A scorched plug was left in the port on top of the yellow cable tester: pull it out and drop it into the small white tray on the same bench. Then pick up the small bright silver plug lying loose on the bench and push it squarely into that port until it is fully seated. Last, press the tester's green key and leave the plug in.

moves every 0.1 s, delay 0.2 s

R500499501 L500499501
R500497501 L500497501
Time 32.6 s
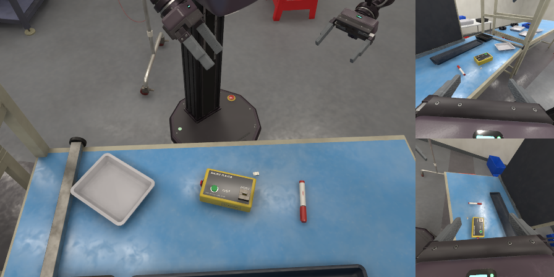C556 R507618386564563457481458411110e407594465 L597658439436543437433508574110e634648555

R499492502e500492499 L499492501e500493499
R499485502e500484500 L499485501e500485500
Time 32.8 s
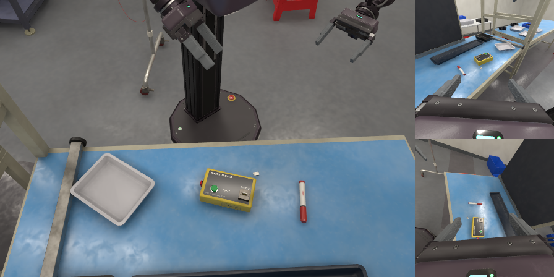C556 R507617386564564457481458411110e407594465 L597657439436543437433508574110e634648554

R499479502e500480498 L499479502e500480499
R500474502e501478496 L500474502e501478498
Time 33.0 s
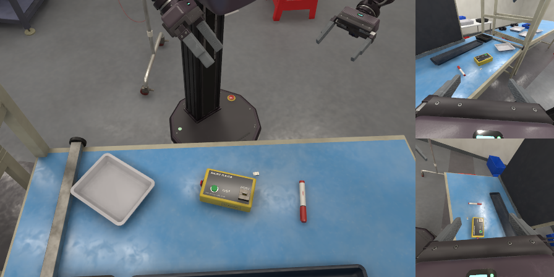C556 R507614386564563457481458411110e407591466 L597654439436543437433508574110e634644554

R500474501e501478497 L500475501e501479498
R500479501e501480498 L500479501e500481498
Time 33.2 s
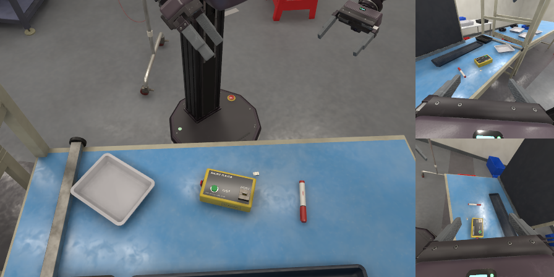C556 R507608386564563457481458411110e407586465 L597648439436543437433508574110e634639554

R500480501e500481498 L500480501e500481499
R500480501e500480498 L500480501e500481499
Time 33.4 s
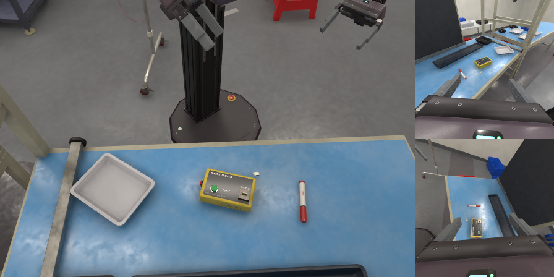C556 R507603386564564457481458411110e407581465 L597643439436543437433508574110e634635554

R499481501e500480499 L499481502e500481499
R499481501e500480499 L499481502e500481499
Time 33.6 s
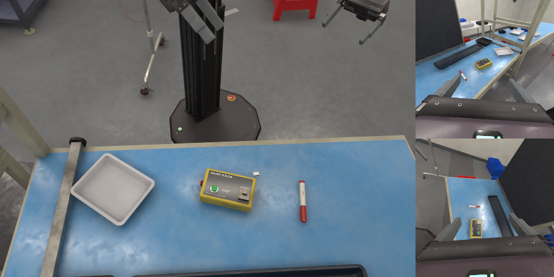C556 R507599386564564457481458411110e407577465 L597639439436543437433508574110e634631554

R500480502e500480498 L500480501e500481499
R500480502e500480498 L500480501e500480499
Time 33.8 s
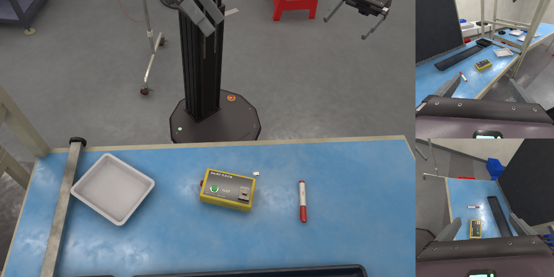C556 R507595386564564457481458411110e407573465 L597635439436543437433508574110e634626554

R500483501e500480499 L500483501e499481500
R499488501e500483500 L499489501e499485501
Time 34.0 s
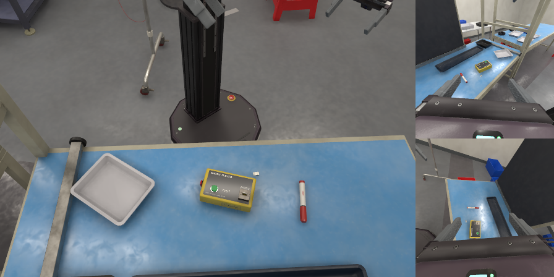C556 R507590386564564457481458411110e407568465 L597630439436543437433508574110e634622554

hold
L500499502
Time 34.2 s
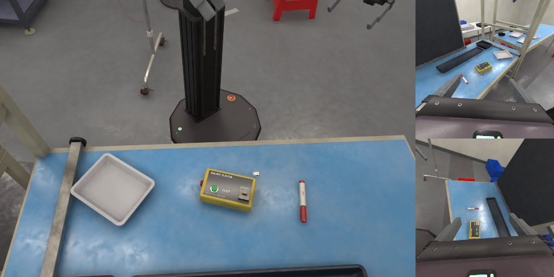C556 R507588386564563457481458411110e407564465 L597628439436543437433508574110e634618554

hold
L500498501
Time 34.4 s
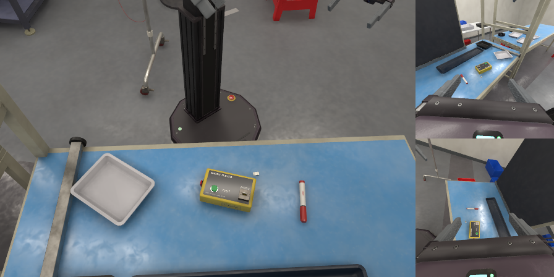C556 R507588386564563457481458411110e407564466 L597628439436543437433508574110e634618555

hold
R500502501
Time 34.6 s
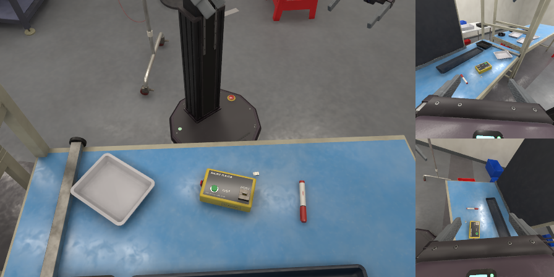C556 R507588386564564457481458411110e407564466 L597628439436543437433508574110e634618555

R502511498501500501500
R505522494503501502500
R508533489505501502500
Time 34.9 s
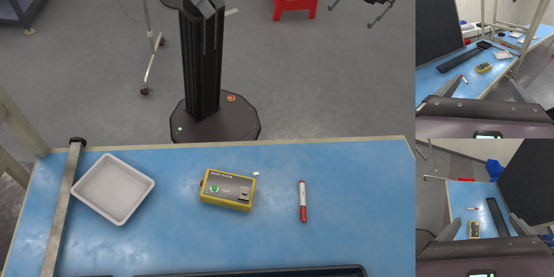C556 R507589386564564457481459411110e408564464 L597628439436543437433508574110e634618555

R510542486506501503500
R510546485506501504500
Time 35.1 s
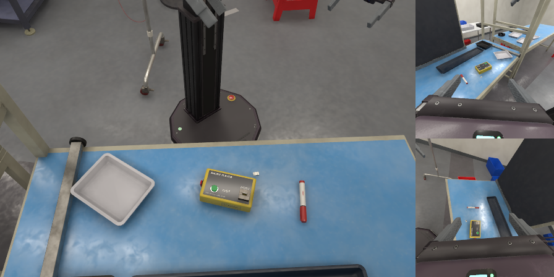C556 R508595384563566459481461410110e408563460 L597627439436543437433508574110e634618555

R509547486506501504460
R509546486506502504460
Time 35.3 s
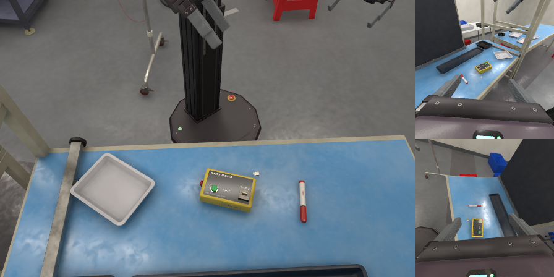C556 R511605380561570462482465408110e410563452 L597628439436543437433508574110e634618555

R510546486506502504460
R510547486506502504500
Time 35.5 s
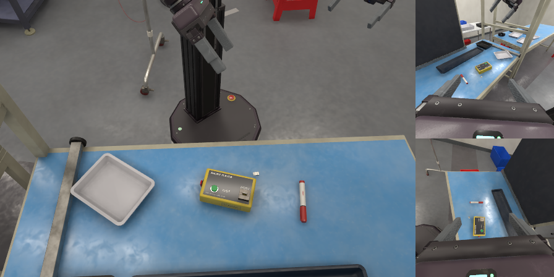C556 R513616376558573465482469406110e413565444 L597628439436543437433508574110e634618555

R510547486505502504460
R510546486505502504460
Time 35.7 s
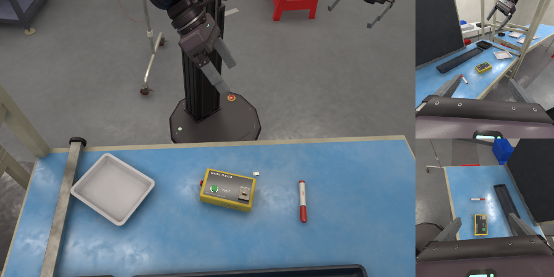C556 R515627373555577468482474405100e416569435 L597628439436543437433508574110e634618555

R510546486506501504460
R510546486506501504460
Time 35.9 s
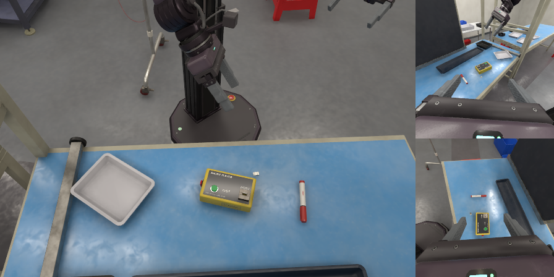C556 R518638369553580471481477404072e419575428 L597628439436543437433508574110e634618555

R510546486506502504460
R510546487505502504472e526534478
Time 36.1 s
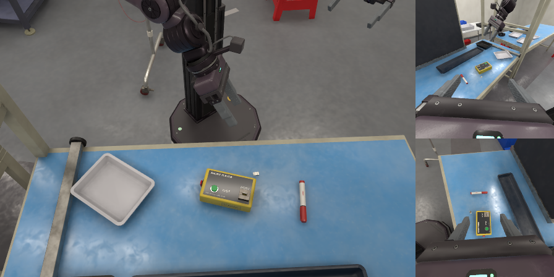C556 R520648365550583475481482403063e424583422 L597628439436543437433508574110e634618555

R510546487505502504500
R510545486505502505500
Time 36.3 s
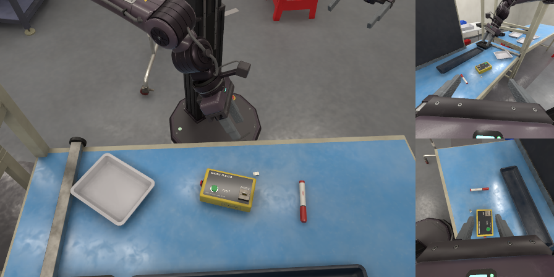C556 R522659362547585478480486403034e429591417 L597628439436543437433508574110e634618555

R509547487505502505500
R510546486505502504500
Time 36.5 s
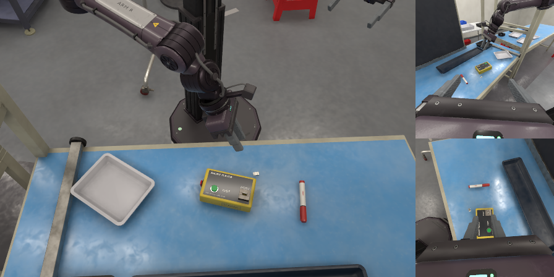C556 R525670359544588481479489403028e436598414 L597628439436543437433508574110e634617555

R509545487505502504500
R509543488505502504500
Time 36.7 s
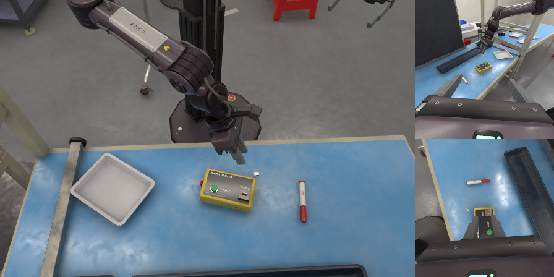C556 R527681355541590485479493403028e443605411 L597628439436543437433508574110e634618555

R508539489504502504500
R505529492502502503500
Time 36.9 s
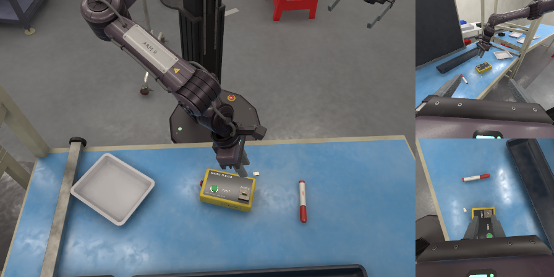C556 R529691352538592488477497403028e451610408 L597628439436543437433508574110e634617555

R502519496501501502500
R500508499
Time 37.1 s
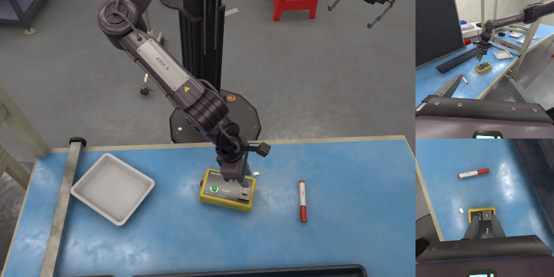C556 R531700350535593491476499403028e458613407 L597628439436543437433508574110e634617555

R500501501500501501500
hold
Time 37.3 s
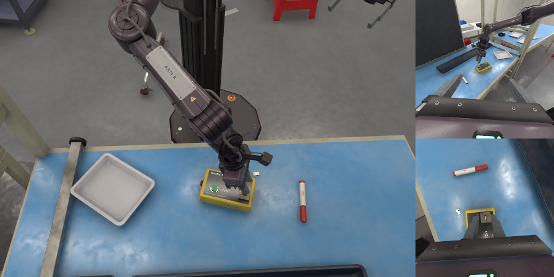C556 R531703349534594492476500403028e460614407 L597628439436543437433508574110e634617555

R500498501500500500500
hold
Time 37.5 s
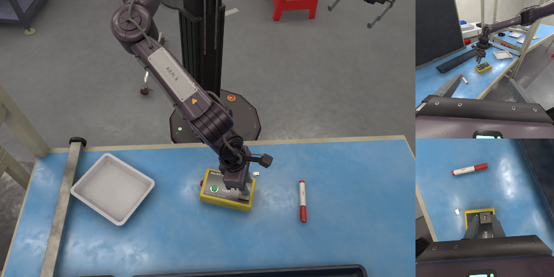C556 R531703349533594491475500403028e460614407 L597627439436543437433508574110e634617555

R499501501
R499507501
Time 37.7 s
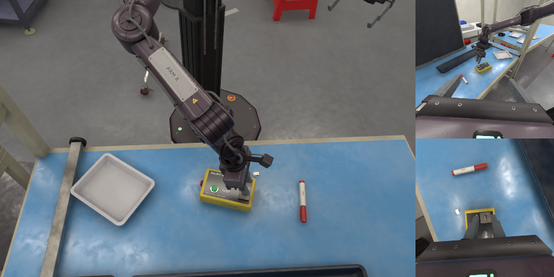C556 R531703349533594492475500403028e460614407 L597628439436543437433508574110e634617555

R499512501500499500500
R499513501
